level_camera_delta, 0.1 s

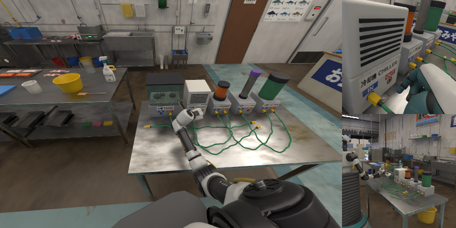R 172 576 593, 0 84 54, 90 -24 36, 22, tips 15 21 124, 15 73 125, 7 43 74, -10 40 66, -22 39 60. Base. Head -24 42. Camera 659, 1 69 72, 100 -1 0

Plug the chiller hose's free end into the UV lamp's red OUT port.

R500494492490487488499t500500500i500500500m500500500l500500500 B500500500 E500500
